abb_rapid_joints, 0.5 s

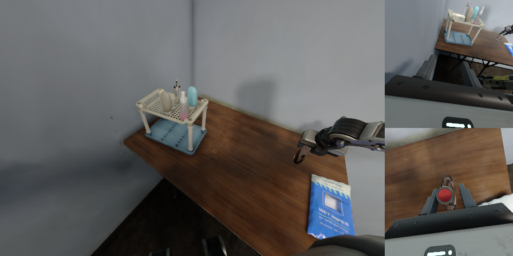R joints 42 99 -72 111 -130 50 82, 353 -550 77, 34 -36 -87, -72 -69 0, 45. L joints 44 120 -75 103 7 60 68, 324 447 262, 62 -69 -38, -74 -67 0, 60. Torso joints 378. Base. Head -11 43. Camera 121 -16 505, 71 -14 -69, -19 -98 0
T_ROB_R: MoveAbsJ [41.8,98.7,-72.1,111.2,-129.8,49.8,81.8], vmax, fine, tool0;
T_ROB_R: g_MoveTo 45.4;
T_ROB_L: MoveAbsJ [43.9,120.0,-75.4,102.8,7.4,59.6,67.6], vmax, fine, tool0;
T_ROB_L: g_MoveTo 59.8;
Set_torso [377.7];
Set_base [0.0,0.0,0.0];
Set_head [-10.9,43.5];

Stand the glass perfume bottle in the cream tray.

T_ROB_R: MoveAbsJ [41.4,98.4,-72.5,110.8,-130.3,49.3,82.1], vmax, fine, tool0;
T_ROB_R: g_MoveTo 39.4;
Set_head [-10.8,43.5];
